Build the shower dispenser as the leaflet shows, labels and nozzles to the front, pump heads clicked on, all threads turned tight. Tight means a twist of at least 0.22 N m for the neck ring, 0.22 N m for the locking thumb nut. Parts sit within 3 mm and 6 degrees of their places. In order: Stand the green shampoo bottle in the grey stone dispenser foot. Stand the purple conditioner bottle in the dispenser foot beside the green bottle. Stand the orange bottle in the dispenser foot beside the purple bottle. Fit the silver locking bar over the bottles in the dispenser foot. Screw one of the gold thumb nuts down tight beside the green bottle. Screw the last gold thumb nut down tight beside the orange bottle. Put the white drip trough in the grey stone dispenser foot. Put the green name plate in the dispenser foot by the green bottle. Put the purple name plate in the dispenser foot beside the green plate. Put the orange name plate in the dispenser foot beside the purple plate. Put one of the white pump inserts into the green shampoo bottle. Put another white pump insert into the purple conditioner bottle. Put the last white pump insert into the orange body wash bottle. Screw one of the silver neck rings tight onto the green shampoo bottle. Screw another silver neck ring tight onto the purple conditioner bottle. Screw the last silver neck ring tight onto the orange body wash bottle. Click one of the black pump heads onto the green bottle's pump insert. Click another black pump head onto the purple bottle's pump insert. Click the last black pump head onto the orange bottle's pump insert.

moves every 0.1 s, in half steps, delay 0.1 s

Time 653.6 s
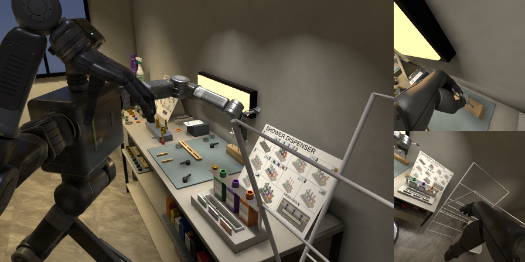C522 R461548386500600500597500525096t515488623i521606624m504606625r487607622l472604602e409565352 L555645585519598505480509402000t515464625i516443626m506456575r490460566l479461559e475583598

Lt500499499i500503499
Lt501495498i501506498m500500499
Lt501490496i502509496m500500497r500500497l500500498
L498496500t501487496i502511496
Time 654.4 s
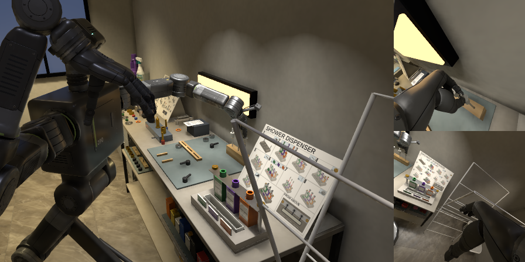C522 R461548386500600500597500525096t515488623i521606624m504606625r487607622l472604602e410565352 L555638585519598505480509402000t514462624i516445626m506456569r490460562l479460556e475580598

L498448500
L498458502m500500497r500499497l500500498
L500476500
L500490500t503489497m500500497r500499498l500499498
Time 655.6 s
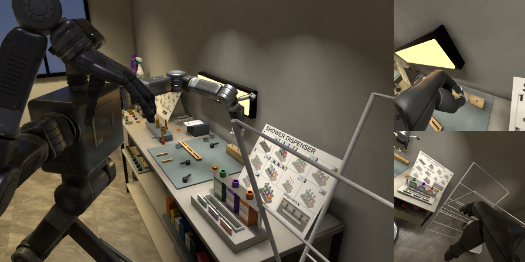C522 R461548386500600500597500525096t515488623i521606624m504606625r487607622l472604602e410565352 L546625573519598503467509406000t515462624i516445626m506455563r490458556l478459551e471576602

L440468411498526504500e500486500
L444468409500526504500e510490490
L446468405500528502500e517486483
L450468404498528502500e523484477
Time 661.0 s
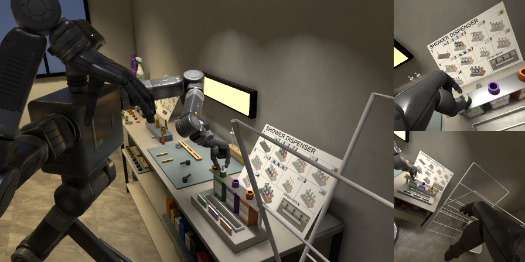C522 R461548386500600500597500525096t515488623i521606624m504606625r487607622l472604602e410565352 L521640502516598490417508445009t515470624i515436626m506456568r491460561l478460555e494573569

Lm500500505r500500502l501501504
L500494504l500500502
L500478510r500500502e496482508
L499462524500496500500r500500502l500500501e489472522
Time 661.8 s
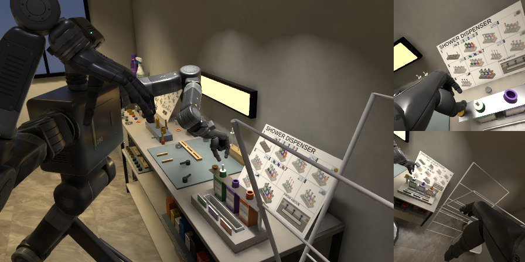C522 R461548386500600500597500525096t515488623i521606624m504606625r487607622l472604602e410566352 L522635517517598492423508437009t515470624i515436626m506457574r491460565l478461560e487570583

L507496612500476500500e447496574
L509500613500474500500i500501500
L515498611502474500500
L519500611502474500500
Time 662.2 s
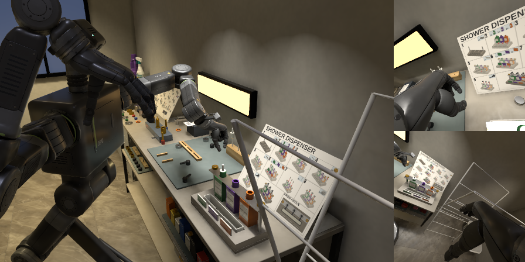C522 R461548386500600500597500525096t515488623i521606624m504606625r487607622l472604602e410565352 L524635541518598495436508424009t515470624i515436626m506457574r491460566l478461560e475571598

L527500607502474500500
L535500606502474500500e458504538
L541500604500476498500e469502527
L545500600500476498500e475502519
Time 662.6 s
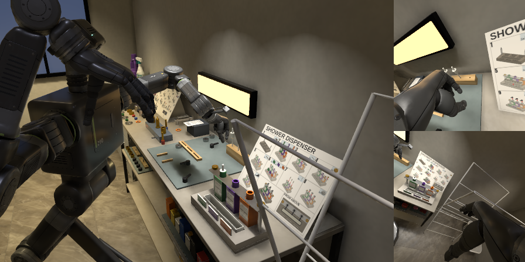C522 R461548386500600500597500525096t515488623i521606624m504606625r487607622l472604602e410565352 L530635564518598499451508413009t515470624i515436626m506457574r491460566l478461560e465572606

L549500598502476498500e485504511
L554498597502476498500t501499500e496502504
L554498595502476498500e504500498
L552500589500476498500t500499500
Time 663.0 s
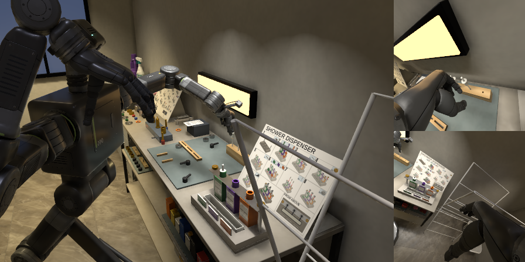C522 R461548386500600500597500525096t515488623i521606624m504606625r487607622l472604602e410566352 L541635585518598503468509406008t515470624i515436626m506457574r491460566l478461560e464573608

L541506570500482498500
L528512547502488498500
L513508521502494498500
L504502504
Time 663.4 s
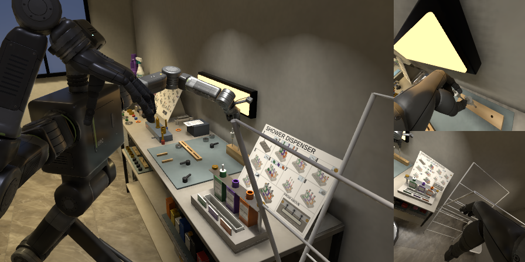C522 R461548387500600500597500525096t515488623i521606624m504606625r487607622l472604602e410566352 L549637599518598506479509403008t515469624i515436626m506457574r491460566l478461560e466574606

hold
hold
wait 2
L498498498
L498498496
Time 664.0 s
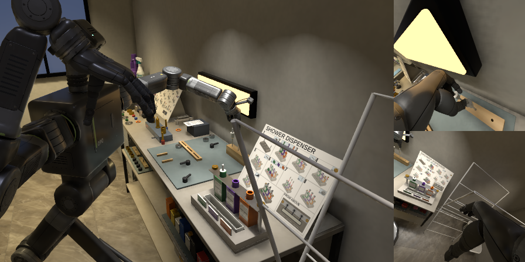C522 R461548387500600500597500525096t515488623i521606624m504606625r487607622l472604602e410566352 L549637599519598506480510403008t515469624i515436626m506457574r491460566l478461560e466574606

hold
hold
hold
L500516500
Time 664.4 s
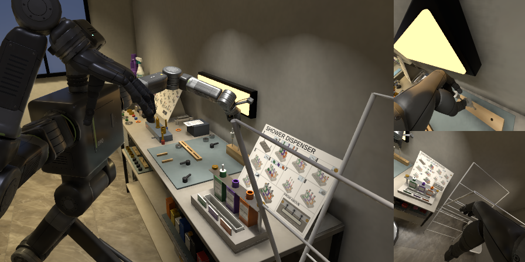C522 R461548387500600500597500525096t515488623i521606624m504606625r487607622l472604602e410566352 L549637599519598506480510403008t515469624i515436626m506457574r491460566l478461560e466574606

L500532500
L498536500
L498530500
L498520500
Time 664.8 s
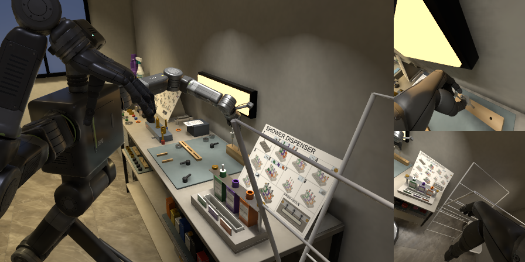C522 R461548387500600500597500525096t515488623i521606624m504606625r487607622l472604602e410566352 L549644599519598506480510403008t515469624i515436626m506457574r491460566l478461560e467576605

hold
hold
Lt500497500i500504500
Lt500495500i500507500
Li501507500
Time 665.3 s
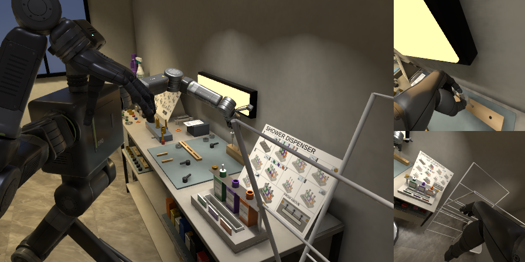C522 R461548387500600500597500525096t515488623i521606624m504606625r487607622l472604602e410566352 L549645599519598506480510403005t515468624i515439626m506457574r491460566l478461560e467576605

Lt500496500i501507500
Lt500496500i501507499
Lt500499500i500504499
Lt500494498i501507497m500500499r499500499l500500499
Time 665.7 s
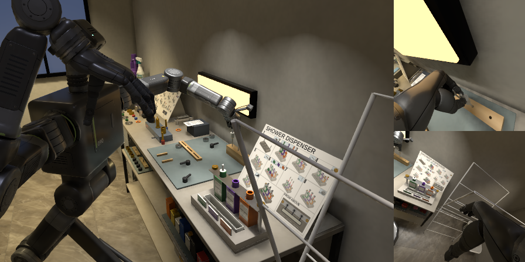C522 R461548387500600500597500525096t515488623i521606624m504606625r487607622l472604602e410566352 L549645599519598506480510403000t515465625i516445626m506457574r491460566l478461560e467576605

Lt501489496i502510496m500500497r500500497l501500497
L500496498t501487495i502512495r500500497
L500480498m500500497r500500497l501499497
L500460500m500500497r500500497
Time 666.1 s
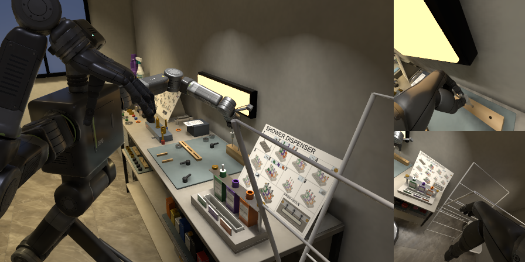C522 R461548387500600500597500525096t515488623i521606624m504606625r487607622l472604602e410566352 L549645598519598506480510403000t515463624i516446626m507457571r490460563l479461557e467576605

L498446500t502489497m500500497r500500497l500500498e490480508
L498442500i502511496m500500497r500500497l500500498
L498448500
L500458500m500500497r500499497l500499498
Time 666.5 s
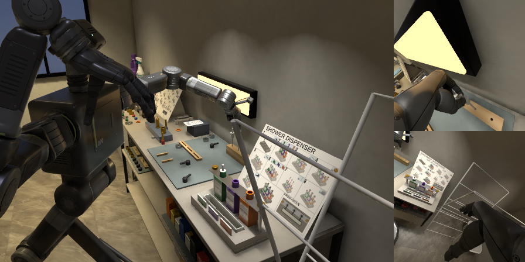C522 R461548387500600500597500525096t515488623i521606624m504606625r487607622l472604602e410566352 L549634598519598506480510403000t515464624i516446625m507456567r490460559l479460554e465573606

L500476500
L500490500m500500497l500499498
Lm500499498r499499499
hold
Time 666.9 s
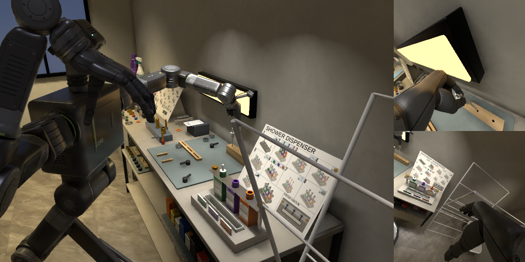C522 R461548387500600500597500525096t515488623i521606624m504606625r487607622l472604602e410566352 L549630599519598506480510403000t515464624i516446626m507456564r490459557l478459552e465572607

L498498496
L489492473500502500500m500499499r500498499l500499499
L480486449498506500500
L472480423498510502500
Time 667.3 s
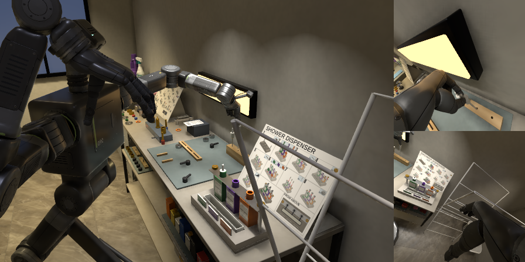C522 R461548387500600500597500525096t515488623i521606624m504606625r487607622l472604602e410566352 L547629593519598505478509403000t515464624i516446626m507455563r490457556l478458551e465572607

L466476406500512502500e513486489
L465474396500514502500e519480483
L467474396500514502500e525480477
L467476392498514502500e529482473
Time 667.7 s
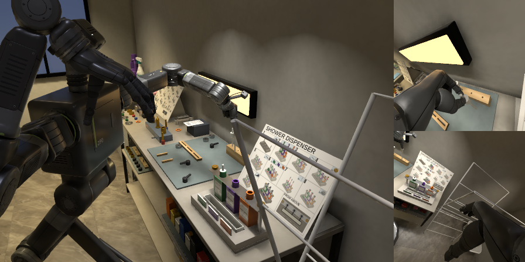C522 R461548386500600500597500525096t515488623i521606624m504606625r487607622l472604602e410566352 L539624572518598503468509406000t515464624i516446626m507454563r490457556l478458551e469569603

L469474392498514502500e534480468
L471474393498514502500e540480458
L475474393498514502500e542478452
L477474393498516502500e545478442
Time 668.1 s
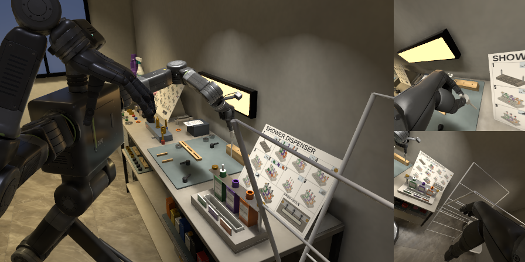C522 R461548386500600500597500525096t515488623i521606624m504606625r487607622l472604602e410565352 L533619549518598500459508409000t515464624i516446626m507454563r490457556l478458551e477564595

L479474393498516502500e541466438
L483476393498514502500e540454426
L489474391498514500500e534442417
L493472390498514500500e532452411
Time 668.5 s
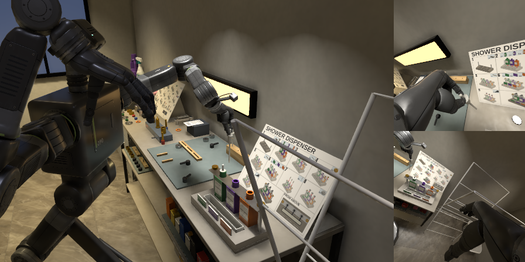C522 R461548386500600500597500525096t515488623i521606624m504606625r487607622l472604602e410565352 L530613526517598497449507414000t515464624i516446626m507454563r490457556l478458551e485555579

L497474392500514502500e526456409
L503474392498514502500e518456407
L505474394498514500500e514466411
L505476396498514500500e514484415
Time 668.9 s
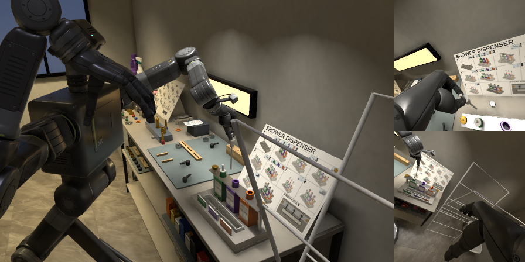C522 R461548386500600500597500525096t515488623i521606624m504606625r487607622l472604602e410566352 L530608502516599495440506420000t515464624i516446626m507454563r490457556l478458551e490546559

L505476400498514500500e512492418
L506488420498512498500e507496434
L503500446498508498500
L501504476
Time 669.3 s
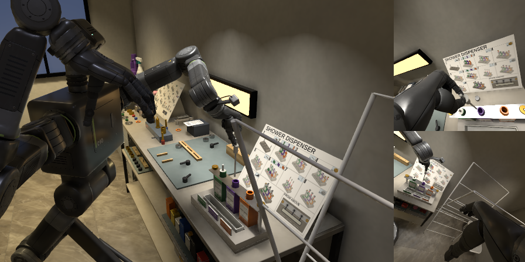C522 R461548386500600500597500525096t515488623i521606624m504606625r487607622l472604602e410565352 L531606484516598493434506425000t515464624i516446626m507454563r490457556l478458551e492546544

L500500494498502500500
hold
hold
hold
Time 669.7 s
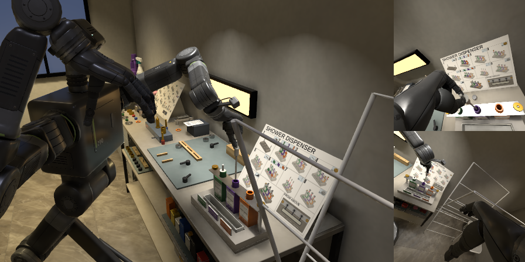C522 R461548386500600500597500525096t515488623i521606624m504606625r487607622l472604602e410565352 L532606483516598492433505426000t515464624i516446626m507454563r490457556l478458551e492546544

hold
L498496504
L498496506t502488496
hold
